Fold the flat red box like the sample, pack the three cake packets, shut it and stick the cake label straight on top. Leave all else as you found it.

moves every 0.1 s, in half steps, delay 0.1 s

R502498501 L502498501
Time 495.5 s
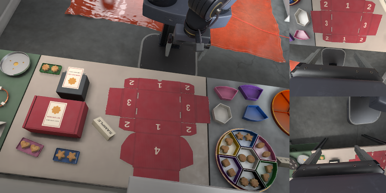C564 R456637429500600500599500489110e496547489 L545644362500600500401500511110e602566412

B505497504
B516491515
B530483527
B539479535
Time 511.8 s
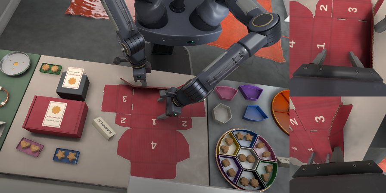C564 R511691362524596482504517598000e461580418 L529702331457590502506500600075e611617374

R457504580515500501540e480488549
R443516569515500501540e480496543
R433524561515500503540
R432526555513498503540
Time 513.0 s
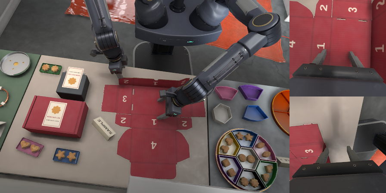C564 R486697369521598499504500600060e451586423 L529702331457590502506500600075e611617374

R526500456
R543498469
R551498481
R556500495
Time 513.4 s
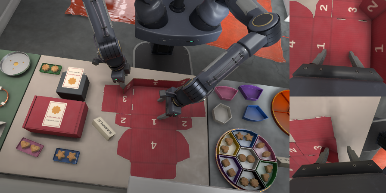C564 R494697362521598499504500600060e454589415 L529702331457590502506500600075e611617374

R558500502500500500485
R556500497
R555498489500498498460
R533498491500498498460
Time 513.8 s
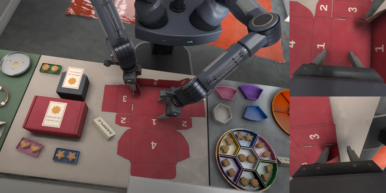C564 R504697361520598499504500600051e458589409 L529702331457590502506500600075e611617374

R511500502500500500460
R499500506500500500470e495502503
R499500506e493502504
R499500506500500500500e496502503
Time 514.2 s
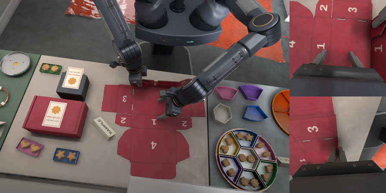C564 R507697361521598499504500600008e458589409 L529702331457590502506500600075e611617374

L498518511
L500482508501502496500
L500438510500502492485
L502398512498500492500
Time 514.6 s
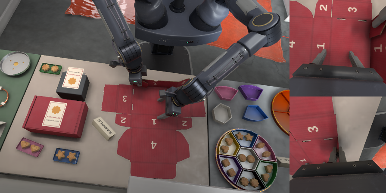C564 R507697361521598499504500600007e458589409 L529699331459591504507499600075e610613375

L513392524498498492500
L535422552498498492500
L553460579501500494500e553434540
L562486593501500494500e558444541
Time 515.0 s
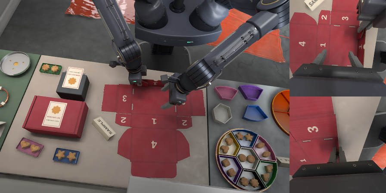C564 R507697361521598499504500600007e458589409 L534681339465594502506501600060e616597383

L565496599500500492500e554444546
L563502599500500492500
L563502599500498492500
L565502597500498492500
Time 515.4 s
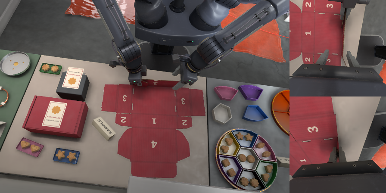C564 R507697361521598499504500600007e458589409 L547680360470595501505500600060e626585395

L562504593501500494500
L557524586501500494500
L548548576500500492500
L528574547500500492500
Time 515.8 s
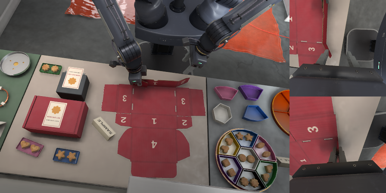C564 R507697361521598499504500600007e458589409 L560684380475597500504501600060e630577404

L510582516501500494500
L503554504501500496500
L500518502
hold
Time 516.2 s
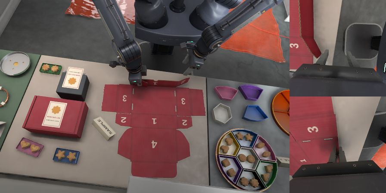C564 R507697361521598499504500600007e458589409 L562697384479598501504500600060e624581398

hold
L508498478500498500500
L513498454
L515500446
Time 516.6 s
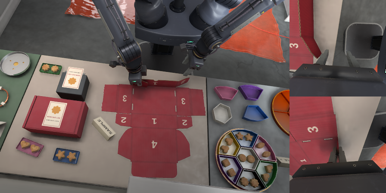C564 R507697361521598499504500600007e458589409 L563697380479598501503500600060e626582397

L513500446
L509498447
L500498449
L484500452
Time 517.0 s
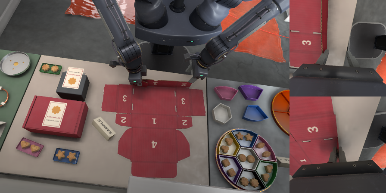C564 R507697361521598499504500600007e458589409 L565697368479598501503499600060e629587393

L470500461
L456498474
L448498486
L445500501
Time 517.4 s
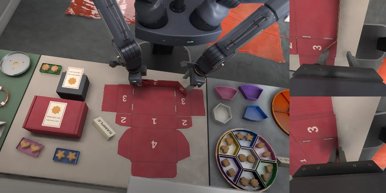C564 R507697361521598499504500600007e458589409 L558697361479598501503499600060e623590389

L447500509500500500485
L445498501
L449498492498500500460e466518485
L468498494498500500460e481514490
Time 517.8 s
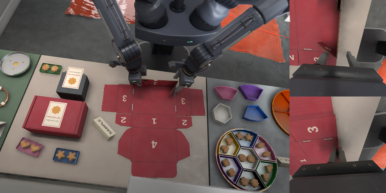C564 R507697361521598499504500600007e458589409 L546697361480598501503499600059e614592386

L490500502500500502460e495504497
L501498506500500502462e500498500
L504498507e502498502
Le502500500
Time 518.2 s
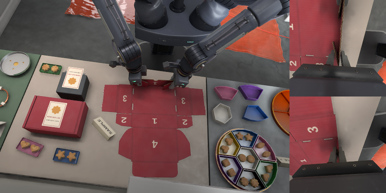C564 R507697361521598499503500600007e458589409 L544697361479598501503500600010e613592386

R500500500500500500540
R500500498500500500540
R499500496498500500540
R499498494498498500540
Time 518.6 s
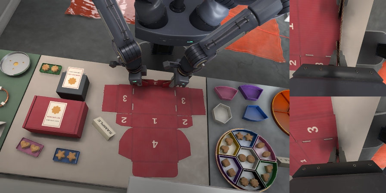C564 R507697361521598499504500600023e458589409 L544697361479598501502500600007e613592386

R500494498500498500527
R500476500502504498500
R502454500502512498500
R502444498504522497500
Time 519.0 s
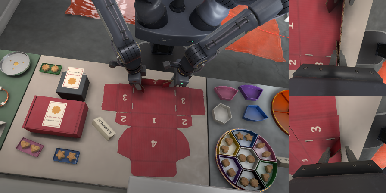C564 R506694360521598499505499600050e458587411 L544697361479598501503500600007e614592386

R503444493507530494500
R503458477507534494500
R504472458507536494500
R504490450507536494500
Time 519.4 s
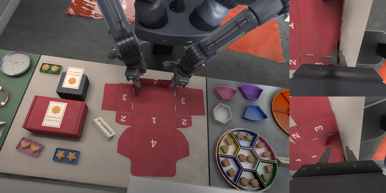C564 R507684356524597499527495596050e460584414 L544697361479598501503500600007e613592386

R503502446509536494500
R505508446507536494500
R505508446507536494460
R505508446507534496460
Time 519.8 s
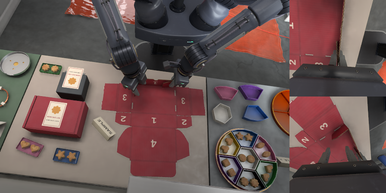C564 R507684344528596497552487584050e462588406 L544697361479598501503500600007e614592386

R505510446507534496460
R505510446505536495460
R503508446505536495470
R504510448507534494500
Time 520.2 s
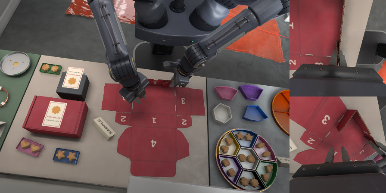C564 R508687332531595495572480567010e465593398 L544697361479598501503500600007e613592386

R504514448507536494500
R504522452505536495500e510534467
R504530460505534495500
R503538475507534494500
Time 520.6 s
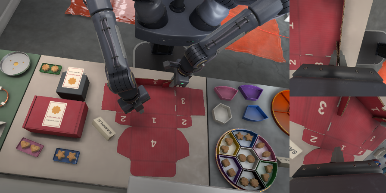C564 R509691321533594492586474544000e467600391 L544697361479598501503500600007e614592386

R501542487507536496500
R499538496507536496500
R500530500507536494500
R500522502505534495500
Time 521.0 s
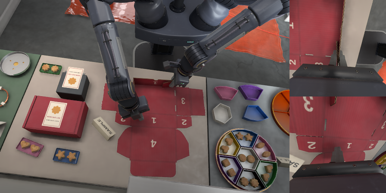C564 R509699318533594489593469518000e469603388 L544697361479598501503500600007e613592386

R500518502505532495500
R502514502504520497500
R500512502
hold
